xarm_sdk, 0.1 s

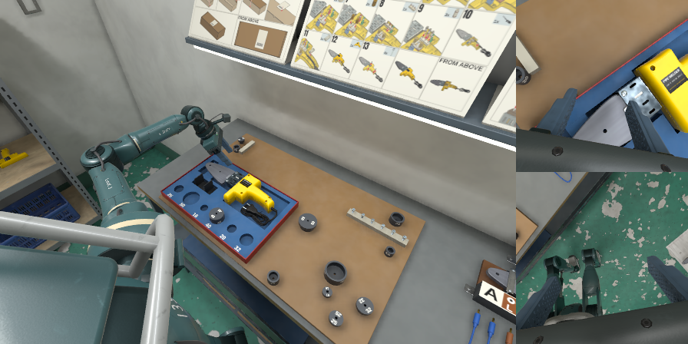R 382 -292 1158, 0 0 -100, 0 -100 0, 110. L 306 637 909, 45 -12 -88, -26 -97 0, 62. Base. Camera 219 -112 1561, 18 68 -71, 96 -29 -4
right.set_servo_cartesian([381.6, -292.1, 1158.3, -180.0, 0.0, 0.0])
right.set_gripper_position(850)
left.set_servo_cartesian([305.7, 636.6, 909.2, 179.8, -28.0, -14.8])
left.set_gripper_position(482)
base.move(0.0, 0.0, 0.0)

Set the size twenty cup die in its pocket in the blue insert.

right.set_servo_cartesian([381.5, -292.1, 1158.6, -180.0, 0.0, 0.0])
left.set_servo_cartesian([323.0, 677.9, 907.2, 179.8, -28.0, -6.3])
base.move(0.1, 0.1, 0.0)
